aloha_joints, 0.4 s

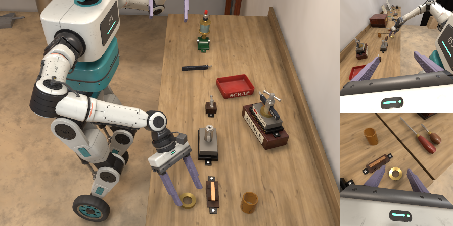R joints -49 112 28 102 -120 52 81, 539 -526 49, 48 -35 -80, -59 -81 0, 80. L joints 45 46 -2 129 -69 86 -1, 353 109 304, 17 -87 -46, -96 -25 13, 128. Torso joints 347. Base. Camera 589 -1143 979, -13 71 -69, 98 19 1
[0.777, 0.811, -0.037, 2.252, -1.202, 1.503, -0.019, 1.00, -0.854, 1.951, 0.491, 1.773, -2.095, 0.912, 1.412, 0.62, 0.347, 0.000, 0.000, 0.000]

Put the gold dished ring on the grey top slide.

[0.777, 0.811, -0.037, 2.252, -1.202, 1.503, -0.019, 1.00, -0.922, 1.970, 0.489, 1.749, -2.126, 0.856, 1.461, 0.62, 0.347, 0.000, 0.000, 0.000]
